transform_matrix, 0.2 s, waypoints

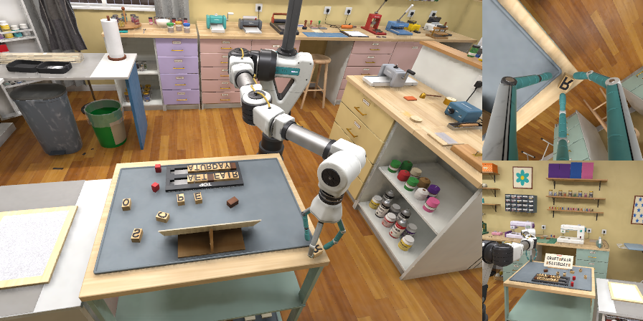R 747 102 28, 5 4 -100, 83 55 6, 52, tips 0 -32 200, 28 16 200, -28 16 200. Base. Camera 1223 -127 721, -78 -2 -63, -8 99 6
matrix: -0.549 0.834 0.051 0.747 0.836 0.548 0.039 0.102 0.005 0.064 -0.998 0.028; gripper: 0.052; thumb: 0.000 -0.032 0.200; index: 0.028 0.016 0.200; middle: -0.028 0.016 0.200
base: 0.000 0.000 0.000

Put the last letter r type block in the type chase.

matrix: -0.551 0.833 0.053 0.747 0.834 0.550 0.039 0.103 0.003 0.065 -0.998 0.020; gripper: 0.042; thumb: 0.000 -0.027 0.200; index: 0.023 0.013 0.200; middle: -0.023 0.013 0.200
